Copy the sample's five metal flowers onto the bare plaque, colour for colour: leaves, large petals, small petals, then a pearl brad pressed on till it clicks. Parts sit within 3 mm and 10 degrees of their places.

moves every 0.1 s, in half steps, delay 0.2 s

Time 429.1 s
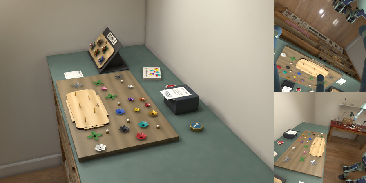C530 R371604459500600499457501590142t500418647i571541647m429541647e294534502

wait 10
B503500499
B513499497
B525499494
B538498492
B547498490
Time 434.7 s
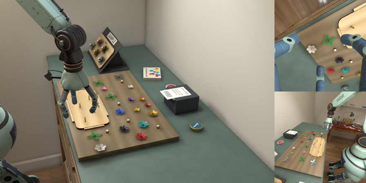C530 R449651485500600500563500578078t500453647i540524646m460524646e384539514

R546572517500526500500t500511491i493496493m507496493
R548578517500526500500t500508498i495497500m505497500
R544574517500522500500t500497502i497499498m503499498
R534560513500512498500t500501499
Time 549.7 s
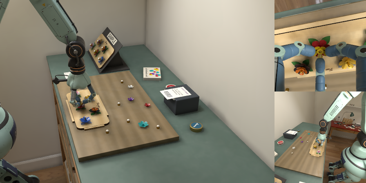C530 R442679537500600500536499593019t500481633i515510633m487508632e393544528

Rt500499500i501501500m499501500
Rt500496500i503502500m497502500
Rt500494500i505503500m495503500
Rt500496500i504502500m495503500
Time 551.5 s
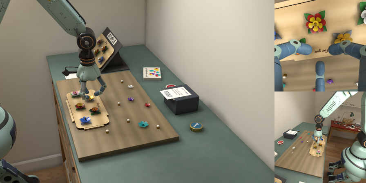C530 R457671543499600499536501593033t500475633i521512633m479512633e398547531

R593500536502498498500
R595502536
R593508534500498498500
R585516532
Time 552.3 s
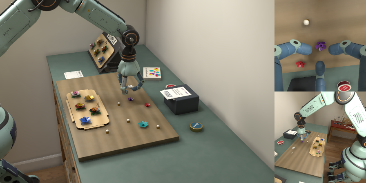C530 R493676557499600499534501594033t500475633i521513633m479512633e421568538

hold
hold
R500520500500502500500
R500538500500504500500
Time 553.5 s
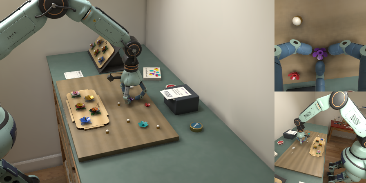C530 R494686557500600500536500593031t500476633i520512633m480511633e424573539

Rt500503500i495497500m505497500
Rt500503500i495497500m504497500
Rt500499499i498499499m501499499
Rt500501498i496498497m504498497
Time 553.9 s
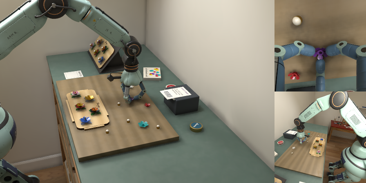C530 R494686557500600500536500593021t500481633i516509634m485509634e424573539

Ri496497496m504498496
Rt500502498
Rt500503498
Rt500504498i496497497m504498498
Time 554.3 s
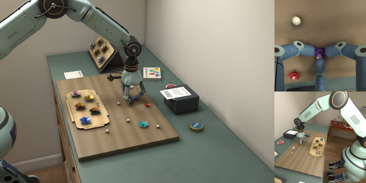C530 R494686557500600500536500593020t500480632i515509632m486508631e424573539

hold
Ri495496497
R500498500
R500480500
R496456500t500505497
R482434500500502500500i495495496m504497498
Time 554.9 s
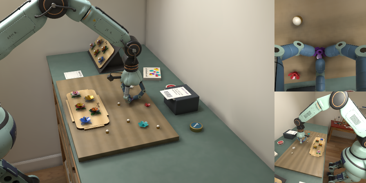C530 R494684557500600500536500593020t500481632i515509632m486508631e424572538

R462428497
R430452495
R404480494
R394496494500502502500
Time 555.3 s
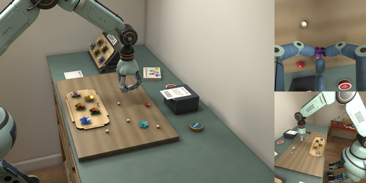C530 R485671556501600500537500593019t500481632i515509632m486508632e414561537

R392500494
R394502494500502502500
R398504494
R420508496
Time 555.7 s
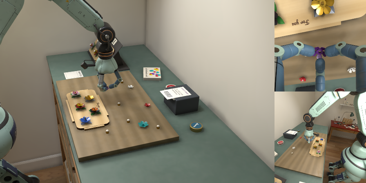C530 R462671555501600500538500593019t500481632i515509632m486508631e400549535

R444512497
R472510497i496494496m503497498
R492504500
hold
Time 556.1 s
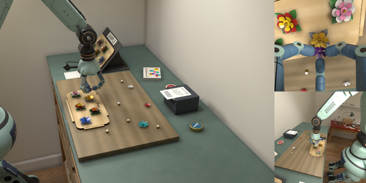C530 R449673554500600500538500592019t500481632i515509632m486508631e393545534

hold
R500512500
R500522500
R500522500m502498499
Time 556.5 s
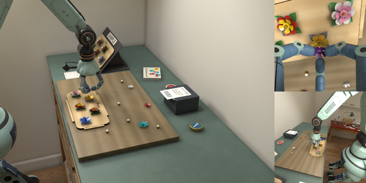C530 R449674555500600500538500592019t500480632i516508632m487508631e394546534

R500518500
R500514500
R500512500
hold
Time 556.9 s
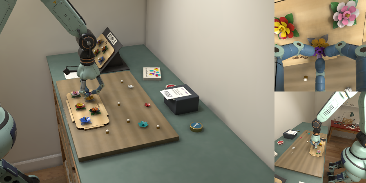C530 R449678555500600500538500592019t500480632i516508632m487508632e397547535

R500502500
hold
hold
R500508500
R500514500t500504497i497495497m501498499
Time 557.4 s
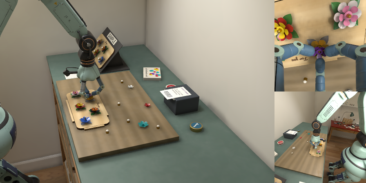C530 R449679555500600500538500592019t500480632i516508632m487508632e398548535

R500510500t500501499i499498499m500499500
Rt500499500i501501500m499501500
Rt500497500i503502500m497502500
Rt500495500i504503500m496503500
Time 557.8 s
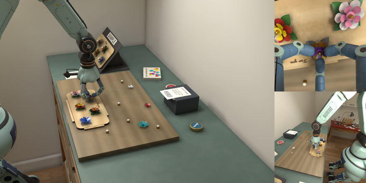C530 R449681555500600500538500592020t500480632i516508632m486507632e399548536

Rt500497500m495503500
Rt500499500
Rm497502501
hold
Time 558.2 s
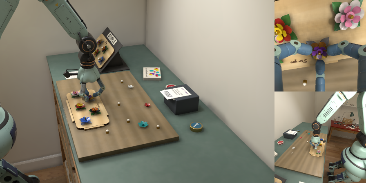C530 R449681555500600500538500592029t500476632i519511632m482511632e399548536

hold
R500478500
R506458504500502500500t500499500i502501500m499501500
R528456521500504500500
R555466539500506500500
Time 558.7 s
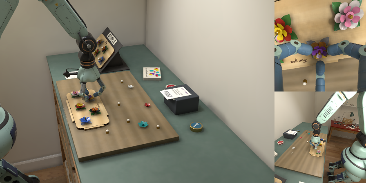C530 R449677555500600500538500592031t500476632i520511632m480512632e396547535

R575482554500506500500
R581496558500508500500
R581502558500508500500
R581500560500508500500
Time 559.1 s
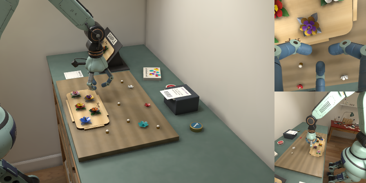C530 R462671564500600500542500591033t500475632i521512632m479512632e402552539

R581500558500508498500
R581502558502508498500
R581508558502508498500
R573516552500506498500
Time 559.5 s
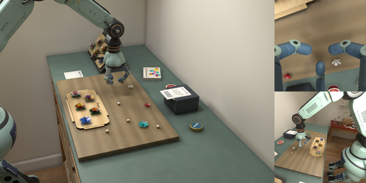C530 R479672576500600499548501588033t500475632i521512632m479512632e414564546

R551526537500504498500
R530532521
R512522508
R504506502
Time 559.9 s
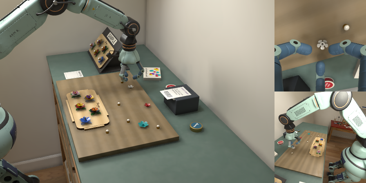C530 R493676586500600499552501586033t500475632i521512632m479512632e422577552

hold
hold
R498520498500498500500
R498538498500496500500
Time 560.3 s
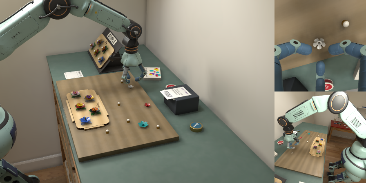C530 R494678587500600500552500586033t500475632i521512632m479512632e423577552

R500538498
R500530498
R500518500
hold
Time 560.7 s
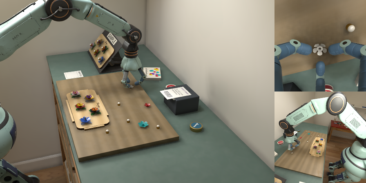C530 R494684586500600500550500586033t500475632i521512632m479512632e424580552

hold
Rt500506500i496498500m504497500
hold
Ri496498500m504497500
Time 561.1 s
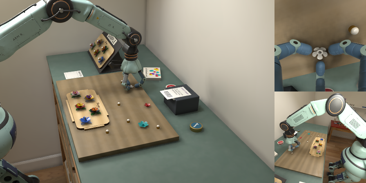C530 R493686586500600500550500586031t500477632i521512632m480512632e424581553

Rt500503500i496498500m504498500
Rt500503500i496498500m504498500
Rt500498500i500500501m504498500
Rt500499499i499499499m501499499
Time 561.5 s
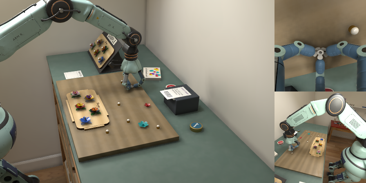C530 R493686586500600500550500586021t500482633i517510633m484509633e424581553

Rt500502498i496497497m503498497
Ri495497497m504498497
Rt500504499
hold
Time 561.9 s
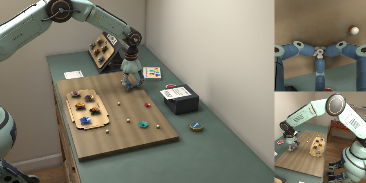C530 R493686586500600500550500586020t500481632i516510632m486508631e424581553

Rt500504498i495497497
Ri495496497
R500498500
R500482500
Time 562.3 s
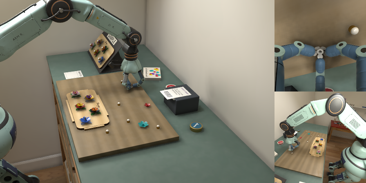C530 R493686586500600500550500586019t500481632i516510632m487508631e424581553

R498460498500498500500m504498498
R492436488t500504497i494496496
R485428474500498500500
R469448447500496502500t500505497i494495496
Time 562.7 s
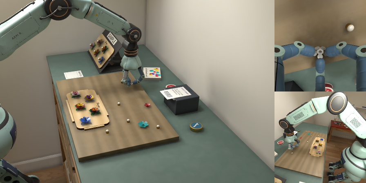C530 R493678585501600500549500587019t500481632i516510632m487508631e422576551

R456476423
R450494413500498500500m504497498
R450500411500498500500
R450500411i493495495m505497497
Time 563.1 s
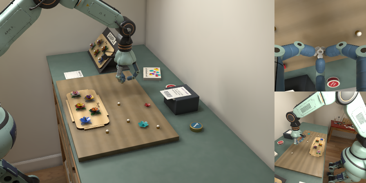C530 R484671571501600500547499588019t500481632i516510632m487508632e414563543

R450500411498498502500
R450500413498496502500
R450500413
R448500411500498500500
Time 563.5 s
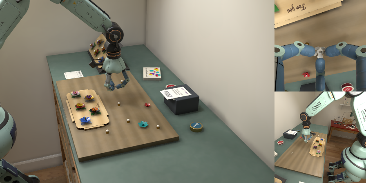C530 R473671551500600500546500589019t500481632i516510632m487508632e407553534

R450500413500498500500
R450500413
R450500411498498502500
R450502413498496500500
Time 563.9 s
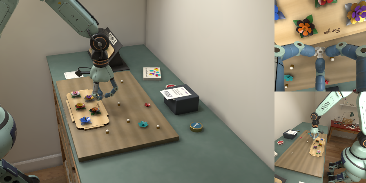C530 R462671532500600501544499590019t500481632i516510632m487508632e399547526

R454504419
R463508435
R475512455
R486510478
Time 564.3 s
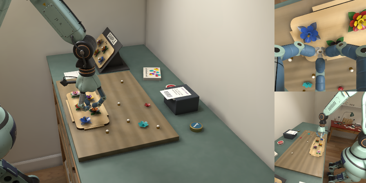C530 R452671515501600501543499590019t500481632i516510632m487508632e393544520

hold
Rt500506497i494494496m504498498
hold
R500502500
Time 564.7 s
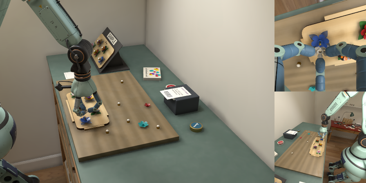C530 R450673512500600500543500590019t500481632i516510632m487508632e393544519

R500512500
R500520500
R500520500
R500516500
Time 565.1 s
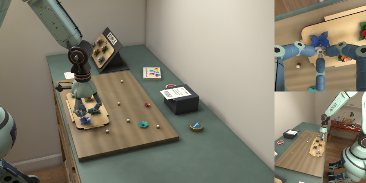C530 R450676512500600500543500590019t500482632i516510633m487508632e395544519

R498514500
R500512500
R500508500
hold
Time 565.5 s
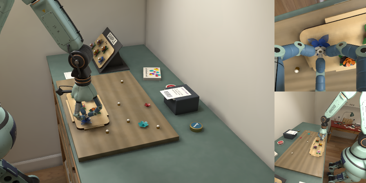C530 R450678512500600500543500590019t500482632i516510633m487508632e397546519

R500500500
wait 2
R500508500
R500514500t500504497i495495496m503498499
R500510500t500501499i498498499m501499500
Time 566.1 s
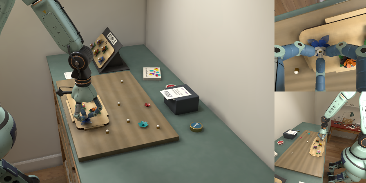C530 R450679512500600500543500590019t500482632i516510633m487508632e398546519

Rt500499500i501501500m499501500
Rt500497500i503502500m497502500
Rt500495500i505503500m495503500
Rt500496500i503502500m494503500
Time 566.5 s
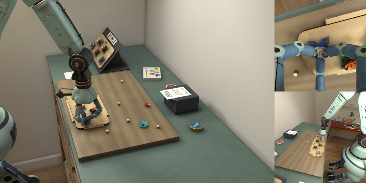C530 R450680512500600500543500590020t500481632i516510633m487508632e399547519

hold
Ri501500500
hold
hold
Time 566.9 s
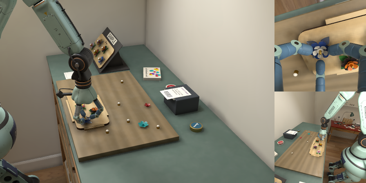C530 R450680512500600500543500590031t500476632i520512633m480511632e399547519

hold
R502474498
R508452494500496500500t500505500i496497500m504498500
R534454477500486500500t500503499i497498498m502499499
R565474457500476500500t500504500i496498500m503498500
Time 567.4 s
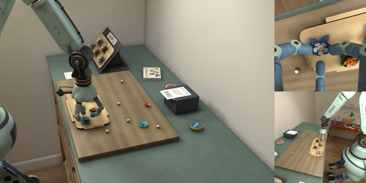C530 R451675511501600500542500591029t500477632i520512633m481511632e396545519

R583494446500470502500t500501500i498499499m501499500
R583510446500470500500t500502501i499499501m501499501
R561524459500480500500t500501499i498499499m502499499
R536532477t500499500i500500501m500500501
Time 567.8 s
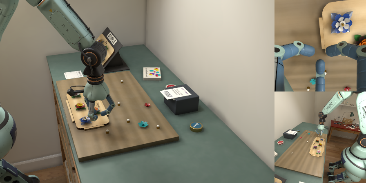C530 R467673500500600500522500597022t500481632i517510632m483510632e404550514

R518524490t500500501
Rt500500501i500500501m500500501
hold
hold
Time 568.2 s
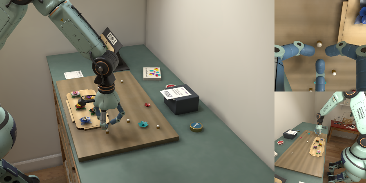C530 R472677497499600500519500598022t500481633i516509633m484509633e410555512

R500520498
R500538498
R502538498
R500530500
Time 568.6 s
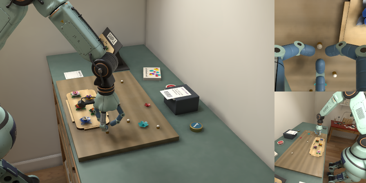C530 R472681497500600500519500598021t500481633i516509633m484509633e412557512

R500516500
R500506500
hold
Rt500505500i495497500m505497500
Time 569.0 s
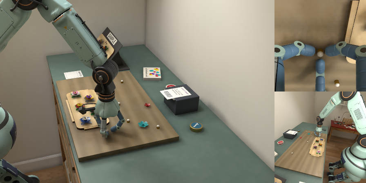C530 R472686497500600500519500598021t500481633i516509633m484509633e414559511

hold
Rt500505500i495497500m505497500
Rt500505500i495497500m505497500
Ri495497500m505497500
Rt500499499i500500499m503499499
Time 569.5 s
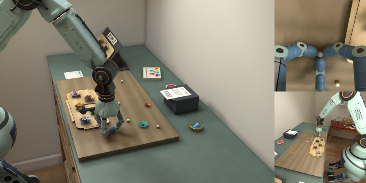C530 R472686497500600500519500598010t500486633i511506633m489506633e414559511

Rt500504496i493496494m506496494
Rt500507494i490494491m509494491
Rt500505498i494496496m505497496
Rt500503499i496497498m503498498
